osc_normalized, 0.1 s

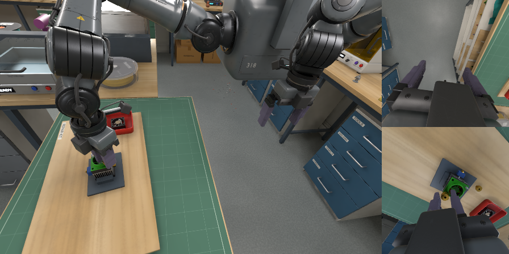R 352 -557 99, 0 0 -100, -64 -77 0, 27. L 315 -58 181, 0 0 -100, 0 -100 0, 94. Base. Camera 665 -399 520, -70 15 -70, 15 99 7

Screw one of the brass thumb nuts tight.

[0.000, 0.000, 0.000, 0.000, 0.000, 0.329, 0.43, 0.000, 0.000, 0.000, 0.000, 0.000, 0.000, -1.00, 0.000, 0.000, 0.000]
